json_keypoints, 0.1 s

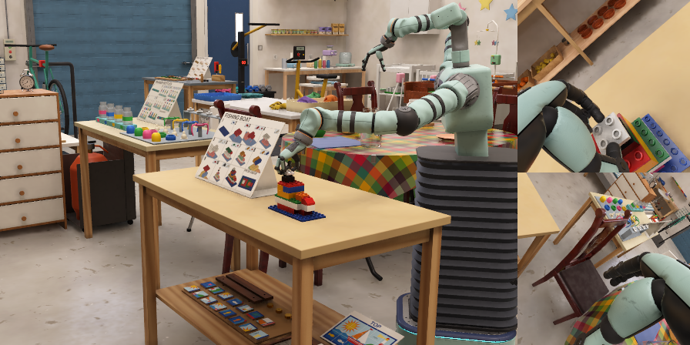R 372 -310 434, 0 0 -100, 91 -42 0, 81, tips 13 -10 103, 18 89 104, 3 90 105. L 616 502 123, 3 -20 -98, -70 -71 13, 17, tips 14 -17 91, 14 -57 92, 5 -37 55. Base. Camera 290 2505 563, 20 -96 -21, -98 -21 0
{"right": {"points": [371.9, -309.8, 554.1, 326.2, -288.7, 434.1, 417.3, -331.3, 434.1], "thumb": [12.6, -10.4, 103.3], "index": [17.8, 89.0, 104.3], "middle": [3.4, 89.6, 105.3]}, "left": {"points": [612.8, 525.7, 240.7, 603.2, 488.4, 125.6, 629.1, 514.7, 120.9], "thumb": [13.6, -16.9, 90.9], "index": [14.2, -56.6, 91.6], "middle": [5.2, -36.8, 55.2]}, "base": [0.0, 0.0, 0.000]}

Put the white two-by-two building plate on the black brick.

{"right": {"points": [371.9, -310.4, 554.0, 326.2, -289.0, 434.0, 417.4, -331.7, 434.0], "thumb": [12.6, -10.3, 103.3]}, "left": {"points": [612.0, 525.8, 239.3, 603.8, 489.6, 123.9, 627.4, 513.5, 119.7], "thumb": [13.4, -18.5, 89.9], "index": [14.4, -53.6, 90.4], "middle": [5.2, -36.8, 55.1]}, "base": [0.1, -0.1, 0.000]}
